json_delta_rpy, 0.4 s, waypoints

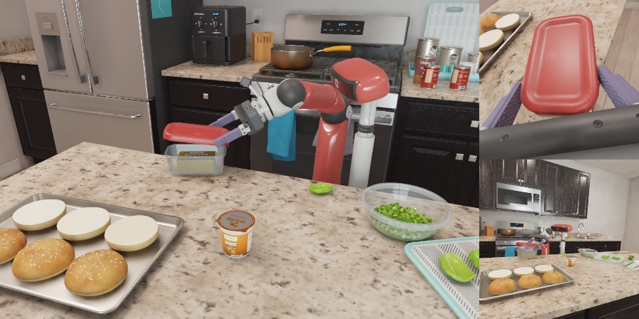R 303 331 1017, 77 47 -44, 53 -85 2, 100. Camera -106 1186 1369, 34 -85 -41, -93 -37 0

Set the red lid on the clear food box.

{"arm": {"position": {"x": 6.1, "y": 1.8, "z": -21.1}, "rotation": {"roll": 2.9, "pitch": 1.1, "yaw": 0.0}, "grip": 0.71}}
